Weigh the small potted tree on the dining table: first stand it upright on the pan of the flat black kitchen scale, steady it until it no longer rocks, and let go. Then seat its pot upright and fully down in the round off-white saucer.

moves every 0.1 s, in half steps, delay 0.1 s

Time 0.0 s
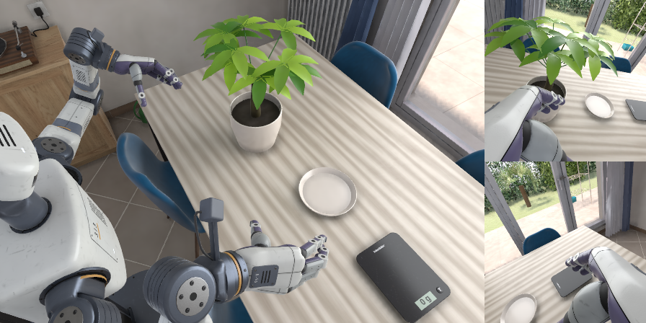C553 R513628307524565572595499470096t515488623i521606624m504606625r487607622l472604602e479650216 L436642419550566444430493429096t515512623i521394624m504394625r487393622l472396602e355678457

hold
R500496500 L500496500
R500484500e500484500 L500484500e500484500
R500466500e500466500 L500466500e500466500
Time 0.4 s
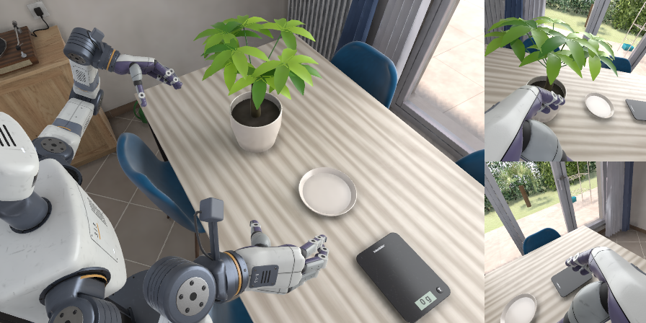C553 R513628307524565572595499470096t515488623i521606624m504606625r487607622l472604602e479650216 L436642419550566444430493429096t515512623i521394624m504394625r487393622l472396602e355678457

R500452500e501452502 L500450500e500452500
R500442500e506448504 L499442498e503442501
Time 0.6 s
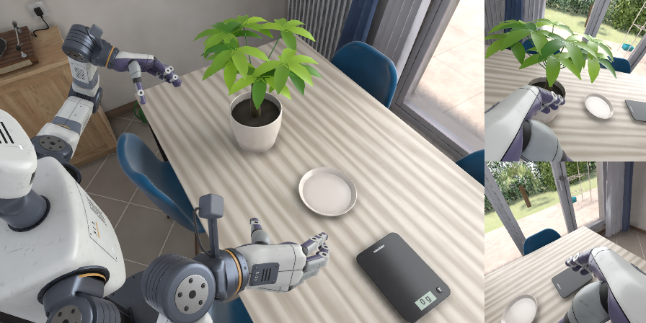C553 R513625307524565572595499470096t515488623i521606624m504606625r487607622l472604602e479647216 L436639419550566444430493429096t515512623i521394624m504394625r487393622l472396602e355674457

R500444500e503448503 L500444500e501444502
R500450500e501452502 L501450502e500450500
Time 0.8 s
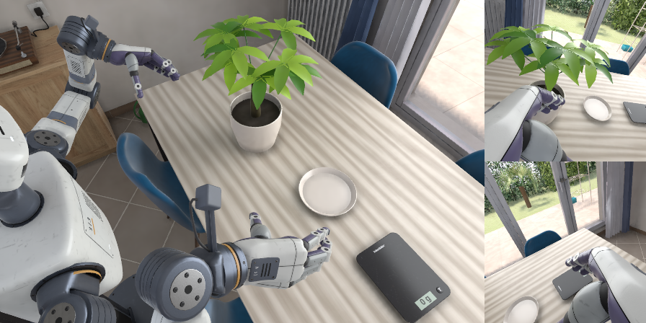C553 R513619307524565572595499470096t515488623i521606624m504606625r487607622l472604602e479642216 L436633419550566444430493429096t515512623i521394624m504394625r487393622l472396602e356669457

R500452500e500452500 L501452502e500452500
R500452500e500454500 L500452500e500454500
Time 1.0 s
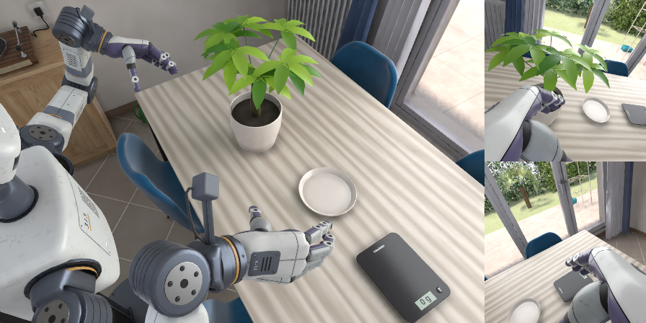C553 R513614307524565572595499470096t515488623i521606624m504606625r487607622l472604602e480637217 L436628419550566444430493429096t515512623i521394624m504394625r487393622l472396602e356663457

R500452500e500452500 L499452498e500454500
R500462500e494456496 L500460500e497460499
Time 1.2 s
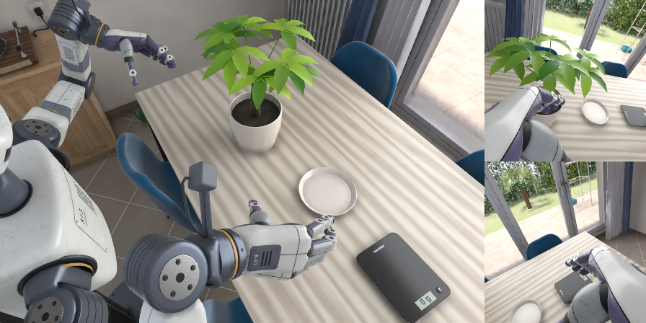C553 R513609307524565572595499470096t515488623i521606624m504606625r487607622l472604602e480632217 L436623419550566444430493429096t515512623i521394624m504394625r487393622l472396602e356659457

R500474500e491466492 L500476500e497474497
L500490500e497490497
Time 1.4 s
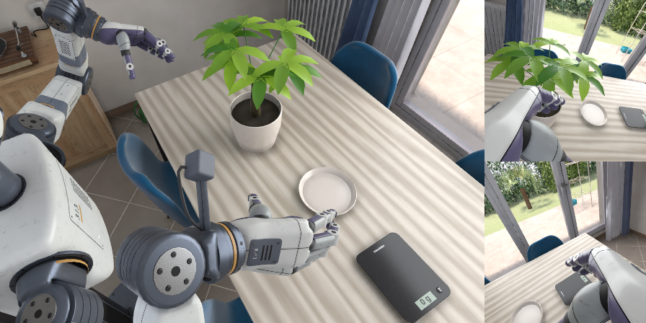C553 R513605307524565572595499470096t515488623i521606624m504606625r487607622l472604602e479628216 L436619419550566444430493429096t515512623i521394624m504394625r487393622l472396602e356654457

hold
hold
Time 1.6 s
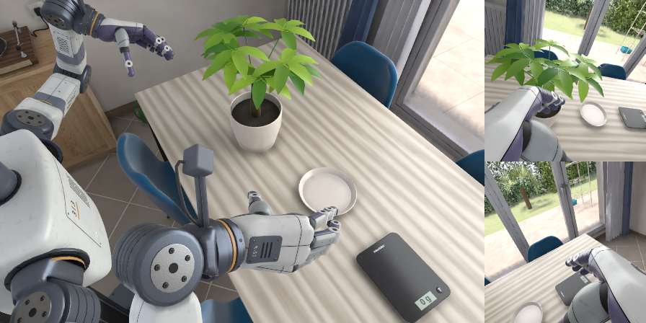C553 R513603307524565572595499470096t515488623i521606624m504606625r487607622l472604602e479625215 L436617419550566444430493429096t515512623i521394624m504394625r487393622l472396602e355653456

hold
hold
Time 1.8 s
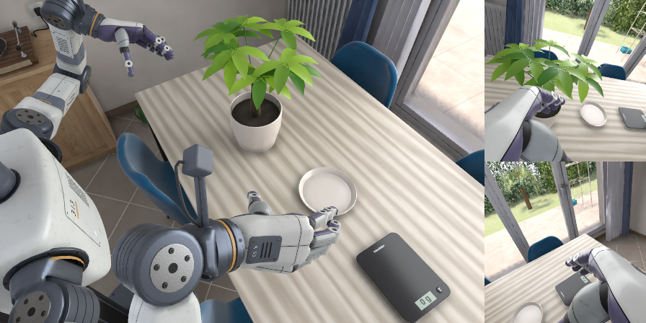C553 R513603307524565572595499470096t515488623i521606624m504606625r487607622l472604602e478625215 L436617419550566444430493429096t515512623i521394624m504394625r487393622l472396602e355653456

hold
B500500507
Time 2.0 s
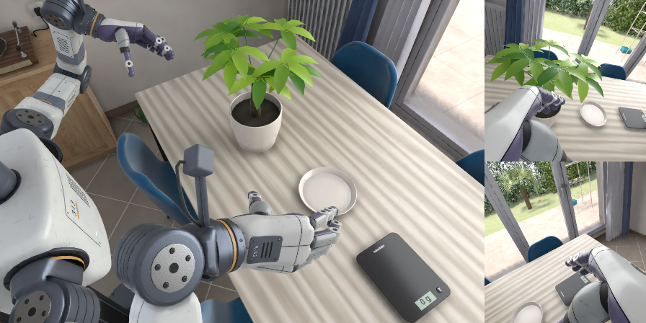C553 R513603307524565572595499470096t515488623i521606624m504606625r487607622l472604602e478625215 L436617419550566444430493429096t515512623i521394624m504394625r487393622l472396602e355653456

B500500521
B500500537
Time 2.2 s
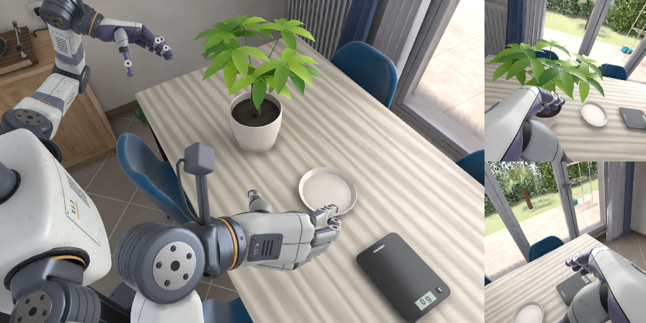C553 R513603308523565572596499471096t515488623i521606624m504606625r487607622l472604602e479625216 L434617420551566444431493428096t515512623i521394624m504394625r487393622l472396602e354653456

B500500551
B500500562
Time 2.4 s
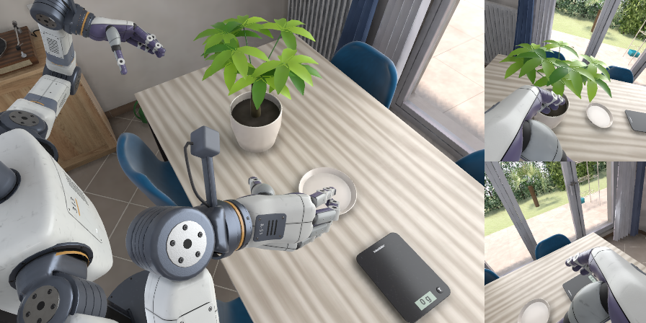C553 R513603317518565574597499477096t515488623i521606624m504606625r487607622l472604602e484625221 L428617423554566448435493424096t515512623i521394624m504394625r487393622l472396602e347653455

B500500568
B500500568
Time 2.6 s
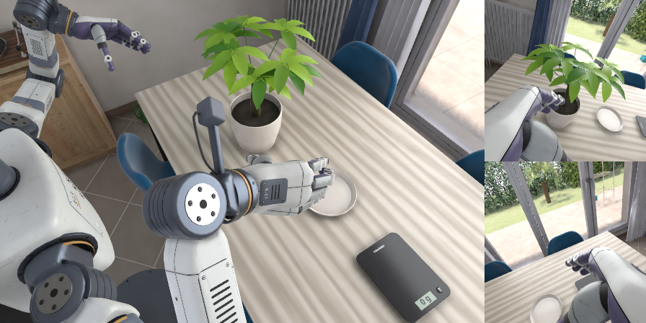C553 R512603331511565575599499487096t515488623i521606624m504606625r487607622l472604602e492625231 L417617428559565453443493418096t515512623i521394624m504394625r487393622l472396602e335653452

B500500563
B500500554
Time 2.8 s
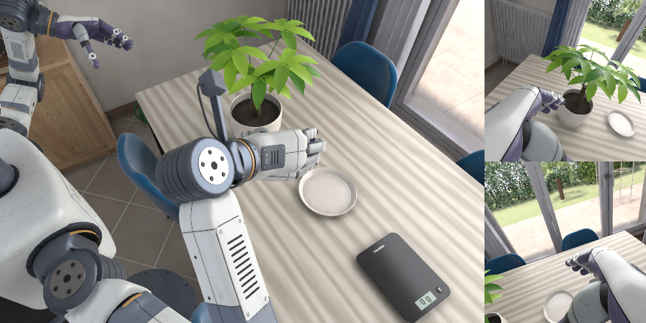C553 R510603344503565576600499497096t515488623i521606624m504606625r487607622l472604602e501625244 L406617431564565460452493413096t515512623i521394624m504394625r487393622l472396602e321653447

B500500541
B500500525
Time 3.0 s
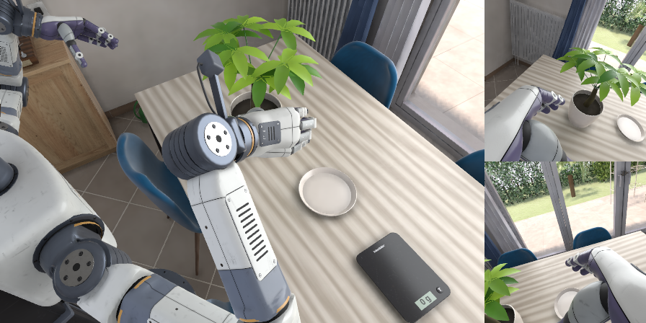C553 R508603355497565576600499505096t515488623i521606624m504606625r487607622l472604602e506625255 L397617433567565465458493409096t515512623i521394624m504394625r487393622l472396602e310653441

B500500509
hold
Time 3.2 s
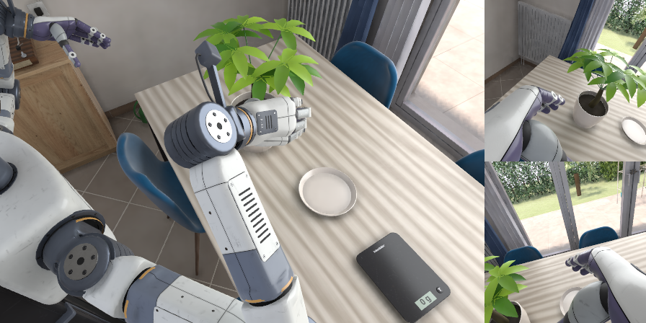C553 R506603359495565576600499507096t515488623i521606624m504606625r487607622l472604602e509625260 L393617434568565467461493408096t515512623i521394624m504394625r487393622l472396602e305653439

hold
hold
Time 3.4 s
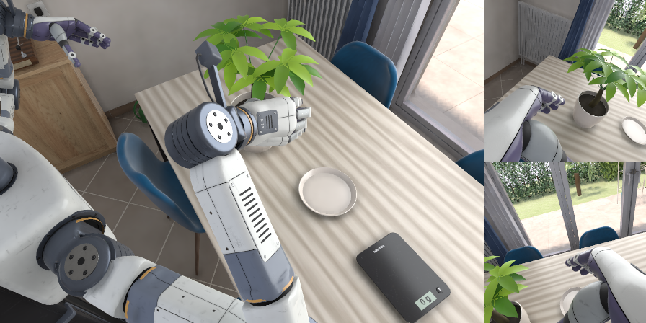C553 R507603358495565576600499507096t515488623i521606624m504606625r487607622l472604602e509625261 L394617434568566466461493408096t515512623i521394624m504394625r487393622l472396602e305653438

hold
hold
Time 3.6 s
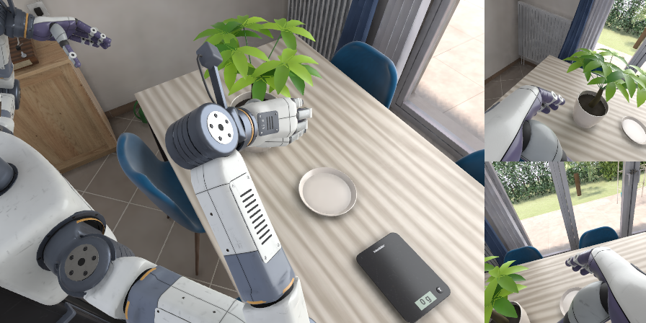C553 R507603358495565576600499507096t515488623i521606624m504606625r487607622l472604602e509625260 L394617434568566466461493408096t515512623i521394624m504394625r487393622l472396602e305653438

Lt500502500i500497499m500499500
Lt500509496i500490495m500494497r500497499l500499499
Lt500516491i500483489m500487492r500492495l499494496
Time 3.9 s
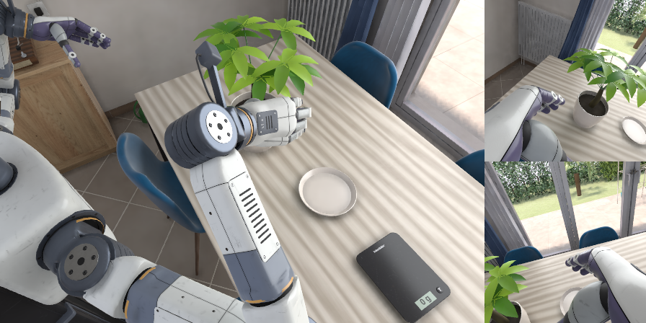C553 R506603358495565576600499507096t515488623i521606624m504606625r487607622l472604602e509625260 L393617434568566466461493408096t515513623i521394624m504394625r487393622l472396602e305653438

Lt503519487i500480485m500480486r500483488l498487490
Lt500515488i500485488m500486489r500481486l498484486
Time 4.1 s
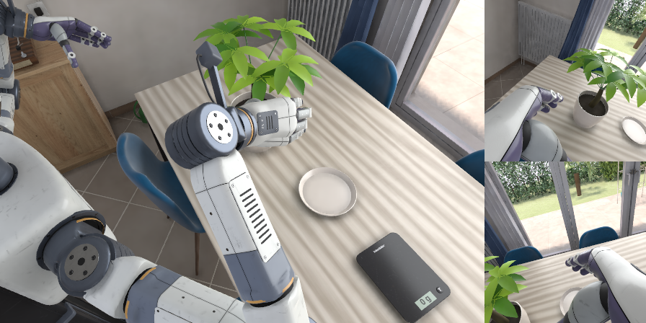C553 R507603358495565576600499507096t515488623i521606624m504606625r487607622l472604602e509625260 L394617434568566466461493408096t515521619i521385620m504387622r487390620l472395602e305653438

Lt500509492i500492492m500491492l498486486
Lt497503496m500495495r500493494l499491490
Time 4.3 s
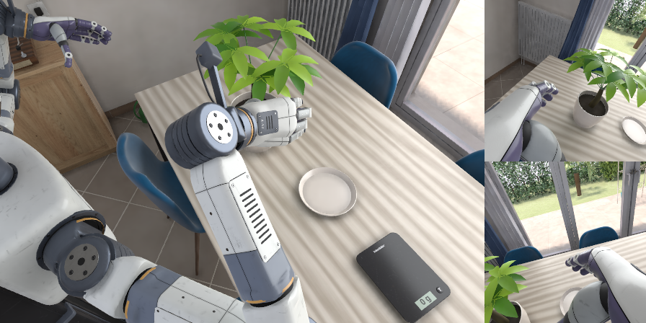C553 R507603358495565576600499507096t515488623i521606624m504606625r487607622l472604602e509625260 L394617434568566466461493408096t517533610i521373610m504375613r487377611l471385594e305653438

Lr500497497
Lt500500499m500498499l499497496
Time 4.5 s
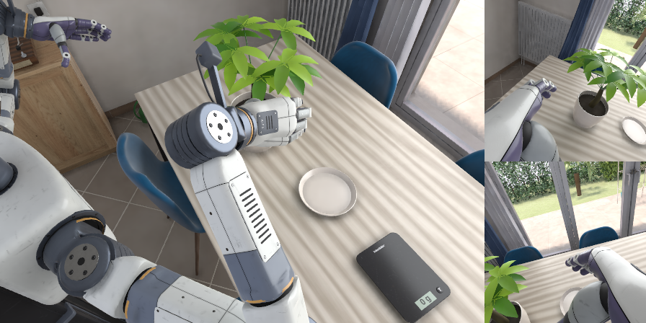C553 R507603358495565576600499507096t515488623i521606624m504606625r487607622l472604602e509625260 L394617434568566466461493408096t515536607i521371607m504371609r487371606l470379588e305653438

Rt500498500i500503499m500501500 Ll499497496
Rt500492496i500510495m500506497r500503499l500501499
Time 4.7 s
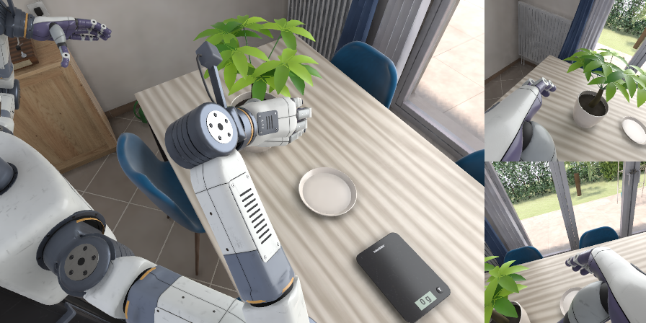C553 R507603358495565576600499507096t515488623i521606624m504606625r487607622l472604602e509625260 L394617434568566466461493408096t515536606i521370607m504370608r487369604l470378587e305653438

Rt499485492i500517490m500512493r500509495l499506496
Rt501481487i500520485m500519486r500516490l498513490
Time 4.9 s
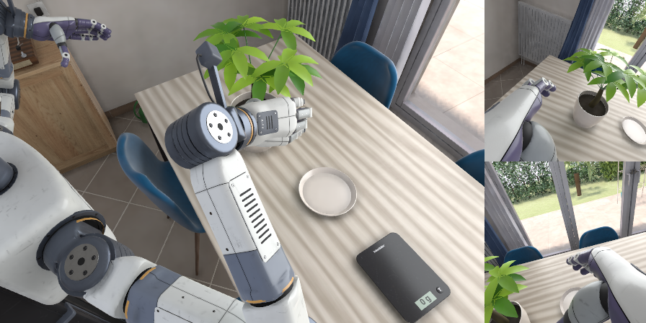C553 R507603358495565576600499507096t515482620i521611622m504610624r487609621l472604602e509625260 L394617434568566466461493408096t515536606i521370607m504369608r487369604l470377586e305653438

Rt500484488i500516488m500514489r500517488l498516486
Rt502491492i500510491m500511491r500511491l498514486
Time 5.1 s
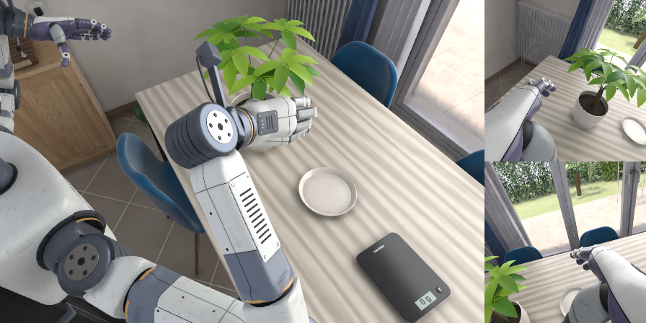C553 R507603358495565576600499507096t515470612i521624614m504622615r487619614l471613596e509625260 L394617434568566466461493408096t515536606i521370607m504369608r487369604l470377585e305653438

Rt500496496i500503496r500507493l499509490
Rr500505495
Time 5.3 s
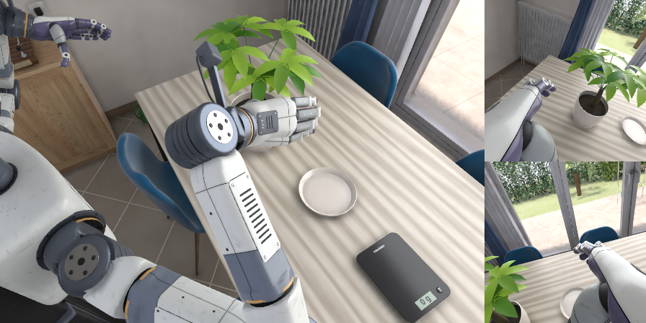C553 R507603358495565576600499507096t516464608i521630608m504628610r487627608l470620589e509625260 L394617434568566466461493408096t515536606i521370607m504369608r487369604l470376585e305653438

Rm500501499l499504496
R503518510500498500500 L508516506
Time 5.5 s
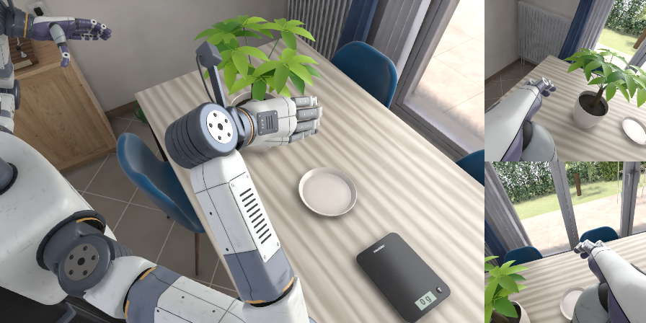C553 R507603358495565576600499507096t515464607i521629608m504630609r487630605l470623587e509625260 L394617434568566466461493408096t515536606i521370607m504369608r487369604l470376585e305653438

R507544521500494500500 L521540512
R513574534501490502500l500501499 L535568518499502498500
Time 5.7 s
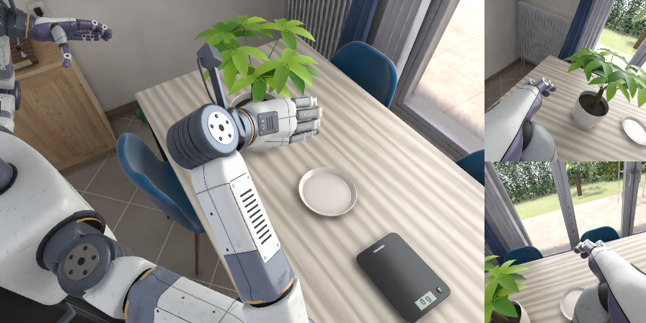C553 R507605359495565576600499508096t515463606i521629607m504630608r487631604l469625584e509625260 L394619434568566466461493408096t515536606i521370607m504369608r487369604l470376585e305654438

R515592541503488501500 L543584524
R517602545503486501500 L548594527501502497500
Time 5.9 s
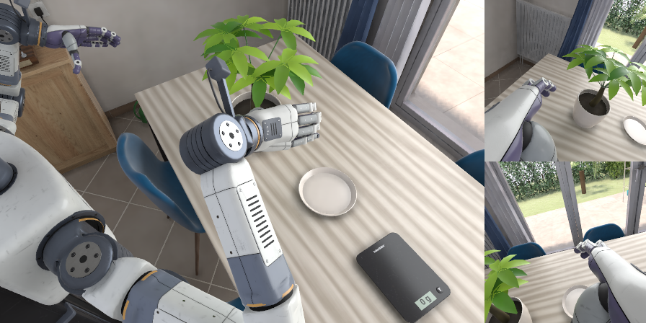C553 R508613363491565575599499512096t515463606i521629607m504630608r487631604l469625583e508627258 L398626436568565466460493409096t515536606i521370607m504369608r487369604l470376585e306659437

R516606543503486501500 L548596527501502497500e515578468
R515608541503486501500 L546596527501502496500
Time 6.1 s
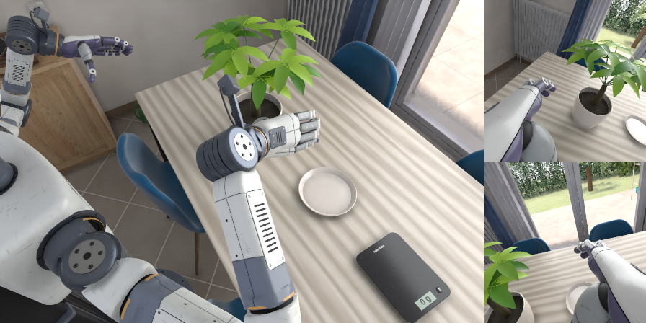C553 R510623367487564575599500517096t515463606i521629607m504630608r487631604l469625583e506630254 L403636439568565465459494409096t515536606i521370607m504369608r487369604l470376585e307666434

R515608541503488501500 L546596527
R516608543503488501500 L546598527501500497500
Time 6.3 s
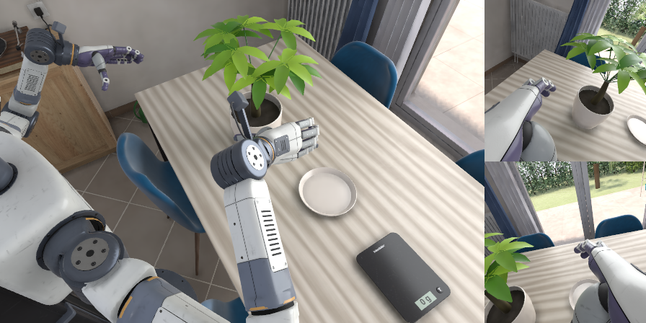C553 R511634372483564575598500522096t515463606i521629607m504630608r487631604l469625583e505631252 L408646442569564465458495409096t515536606i521370607m504369608r487369604l470376585e308674431

R516610543503486501500 L548598527501502497500
R516610543503486501500 L549598528
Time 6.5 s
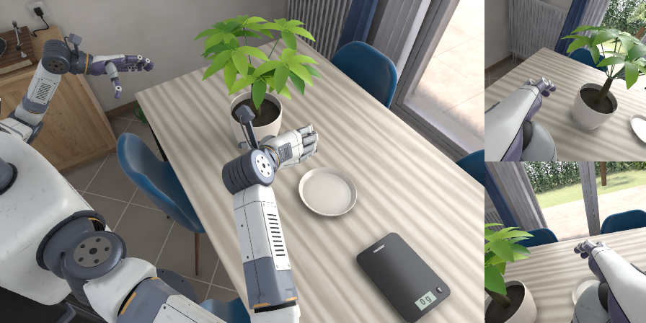C553 R512642375481563575597500525096t515463606i521629607m504630608r487631604l469625583e505633252 L411653444569563465458495409096t515536606i521370607m504369608r487369604l469376585e309680427

R513610542503486501500 L549596528501502497500
R514608544503488501500 L549594528
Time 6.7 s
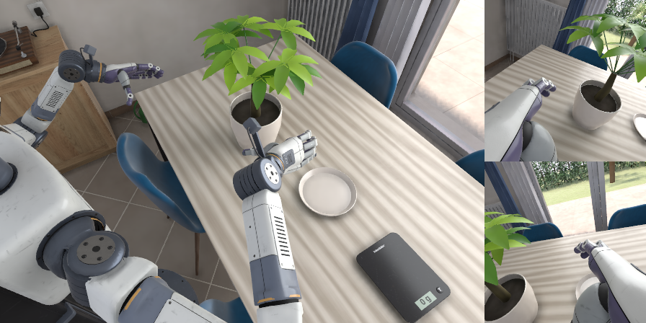C553 R514656380476563574595500531096t515463606i521629607m504630608r487631604l469625583e506635254 L418665447569563464457496410096t515536606i521370607m504369608r487369604l469376585e311685423

R514610544502488499500e515530535 L552596530499500496500
R515610546502486499500 L554594531499500496500
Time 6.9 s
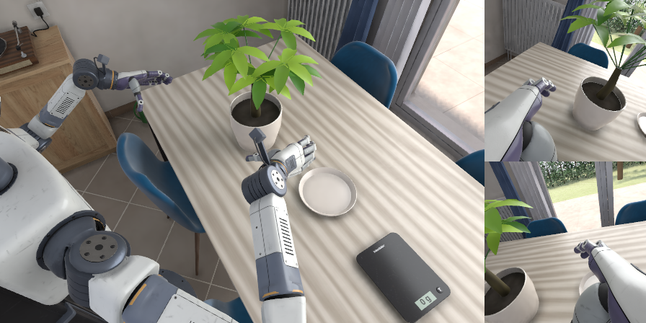C553 R515666384472562573594500535096t515463606i521629607m504630608r487631604l469625583e507638256 L422674450569562463456496410096t515536606i521370607m504369608r487369604l469376585e313690420

R515606548503486501500 L554594531
R516604550503488501500 L555590533501502497500
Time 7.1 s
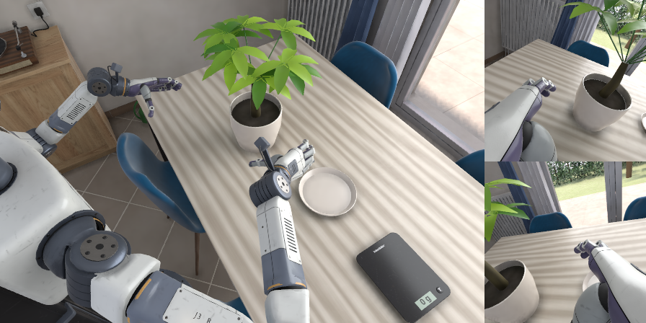C553 R516677389468561572592500540096t515463606i521629607m504630608r487631604l469625583e509641260 L428684453570561463456496411096t515536606i521370607m504369608r487369604l469376584e316693418

R517604553503488501500 L557588534
R516600558503488501500 L560584536501502497500
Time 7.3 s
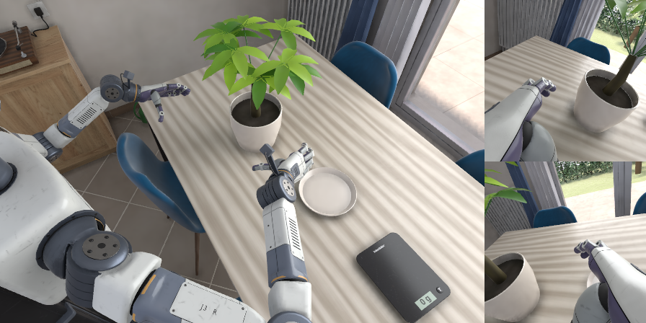C553 R517688394464561571590500544096t515463606i521629607m504630608r487631604l469625583e510646265 L434693456570561462454497411096t515536606i521370607m504369608r487369604l469376584e320696416

R518598562503488501500 L563582539501500496500
R518594568502488499500 L566580542501500496500
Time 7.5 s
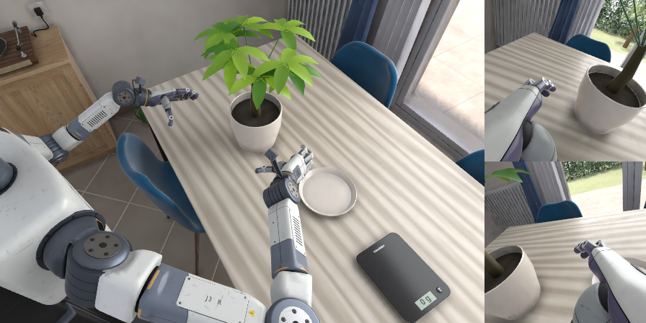C553 R519698400461560570587500549096t515463606i521629607m504630608r487631604l469625583e511652271 L440702460570560462454497411096t515536606i521370607m504369608r487369604l469376584e325699416

R519588574500488500500 L568574543
R518582582501486502500 L575568545501500497500
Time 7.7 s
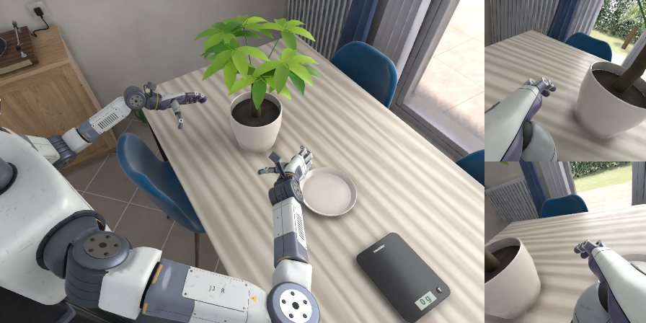C553 R520707406457559568585500553096t515463606i521629607m504630608r487631604l469625583e512656279 L446710464571559461453498412096t515536606i521370607m504369608r487369604l469376584e332700415

R519574591503486501500 L578560548501502497500
R521564598502488499500 L584552553501502497500
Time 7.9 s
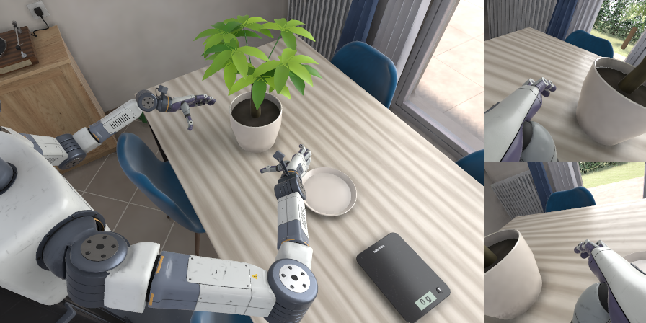C553 R521715414453558566582501557096t515463606i521629607m504630608r487631604l469625583e513657290 L454717468571559461453499412096t515536606i521370607m504369608r487369604l469376584e339700416

R525552603502488499500e482474665 L587542556501500497500
R523532598502490499500e465482658 L582530554501500496500
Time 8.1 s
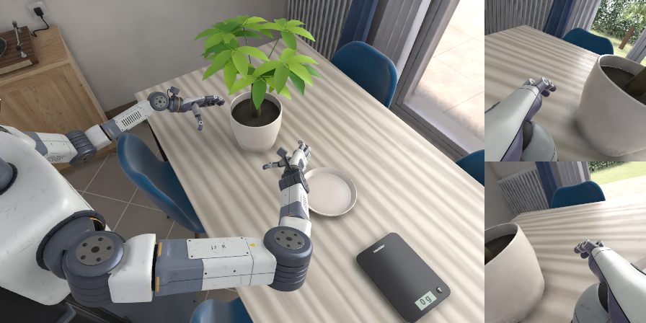C553 R523722425450558565579500561096t515463606i521629607m504630608r487631604l469625583e513654306 L462722473571559460451499413096t515536606i521370607m504369608r487369604l469376584e349699419

R517522587500490500500e450502633 L574518548
R513506561e460508591 L550506532
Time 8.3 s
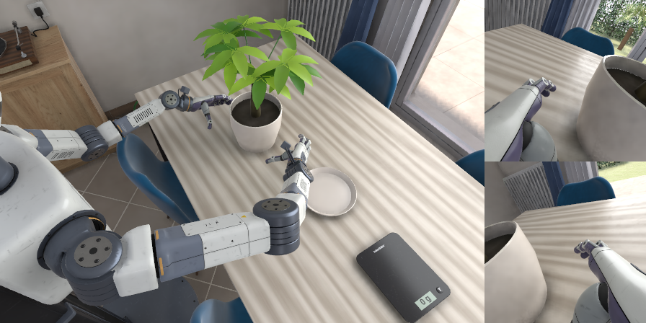C553 R525725434447557563577500564096t515463606i521629607m504630608r487631604l469625583e510652322 L470725478571558460451500413096t515536606i521370607m504369608r487369604l469376584e360695421

R506504525e481508538 L524498515
hold
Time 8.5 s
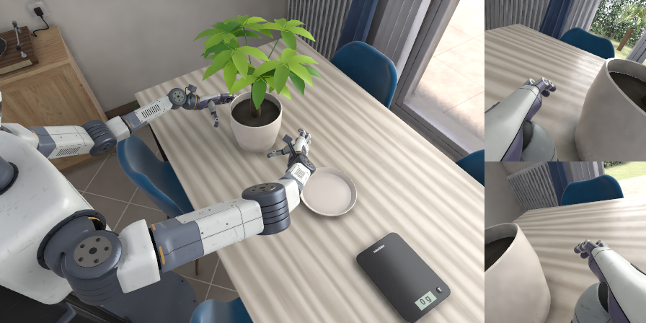C553 R526726440446557561575500566096t515463606i521629607m504630608r487631604l469625583e505653333 L475726481571557460451500413096t515536606i521370607m504369608r487369604l469376584e368691422

hold
R500500500500500500500
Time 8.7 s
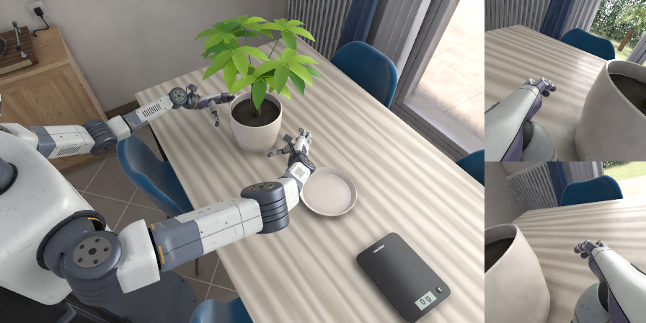C553 R526725440446557562576500566096t515463606i521629607m504630608r487631604l469625583e504653334 L475726481571557460451500413096t515536606i521370607m504369608r487369604l469376584e369690422

hold
hold
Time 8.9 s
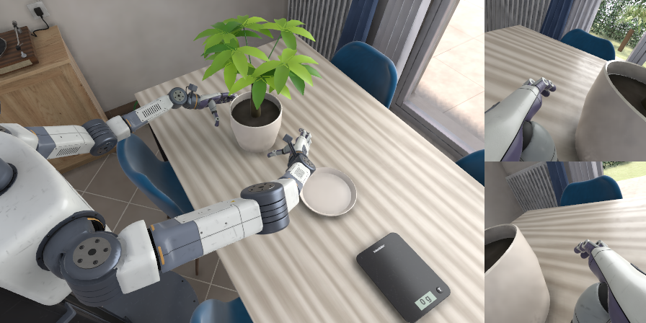C553 R526726440446557562575500566096t515463606i521629607m504630608r487631604l469625583e504653334 L475726481572558460451500413096t515536606i521370607m504369608r487369604l469376584e369690422

R468502517 L521500472
R436502535 L544502446
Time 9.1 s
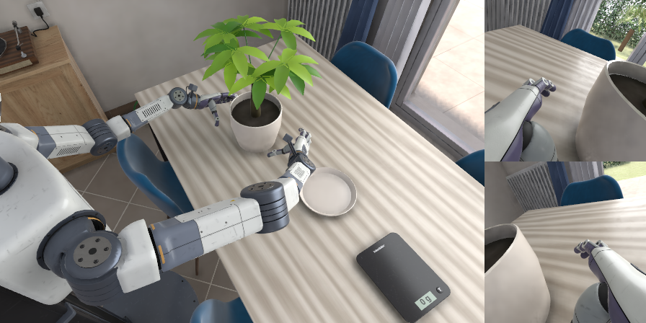C553 R526726440446557562575500566096t515463606i521629607m504630608r487631604l469625583e504653334 L475726481572557460452500412096t515536606i521370607m504369608r487369604l469376584e369690423

R415502550 L563502429
R423502550 L562502438
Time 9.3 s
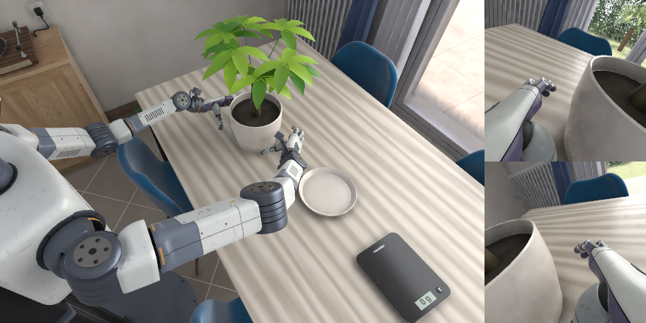C553 R518726444446557562575500566096t515463606i521629607m504630608r487631604l469625583e504654334 L480726475572558460452500413096t515536606i521370607m504369608r487369604l469376584e370692421

R436502543 L554502451
R453500536t500504504i500494505m500494505r500494506l502495506 L543500463t500496504i500506505m500506505r500506505l502506506
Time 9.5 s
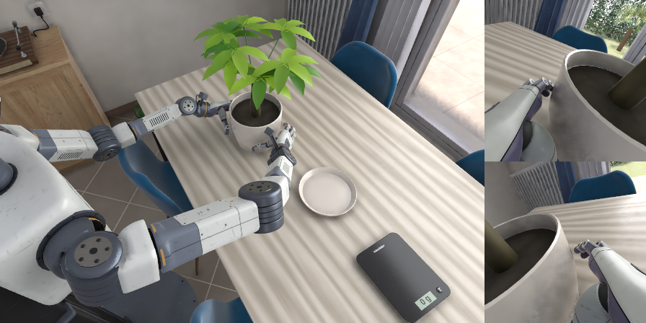C553 R511726449446557562575500566096t515463606i521629607m504630608r487631604l469625583e502655336 L487726469572557460452500413096t515536606i521370607m504369608r487369604l469376584e373693418

R462500531t500512510i500488510m500488510r500488510l503490511 L538498469t500488510i500504504m500512510r500512510l502511511
R459500530i501498501m500488510r500488510l502490511 L540498462i503503502m500512509r500511509l502511510
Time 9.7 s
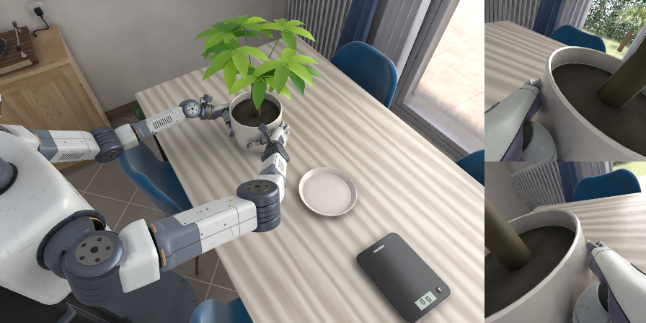C553 R507726452447558562576500565096t515466609i519631607m504627611r487627608l470622587e501657337 L490726467572557462453500412096t515534608i517368605m504372611r487373607l471380590e376693416

R459500524t500507505i503495503m500498501r500496503l501497503 L540500460t501492506i504505504m501502500r500502502l500498498
Rt502503500i504493504m501499498 Lt503499500
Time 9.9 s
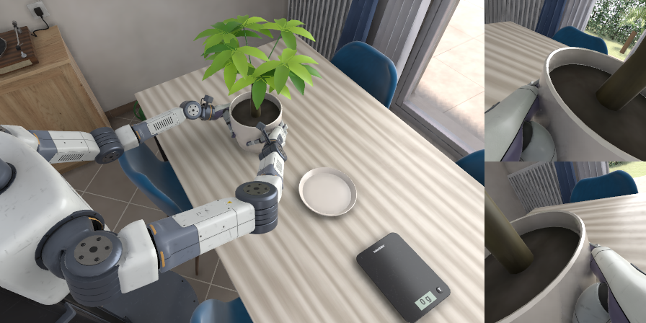C553 R507726453449558563578500563096t511469612i517631606m502626615r487619614l472615594e500659337 L490726467573557463455500411096t512531611i516367604m502372613r487380613l472389598e377693416

Lr500497498
hold
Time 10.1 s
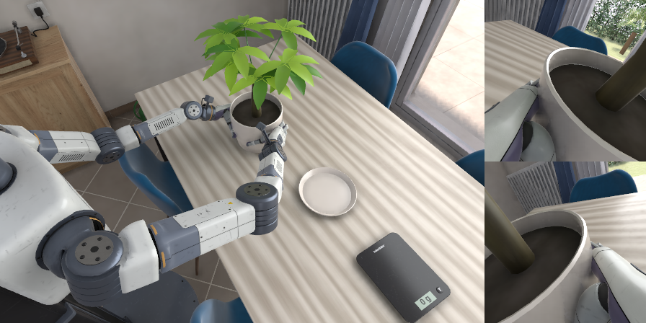C553 R507726453448557564578501563096t511468610i516631606m502626613r487620613l472617593e500660337 L491726466574556462455499411096t511532610i516367604m502372611r487378612l472383593e377693415

Rt504503502
R461494521 L531494465
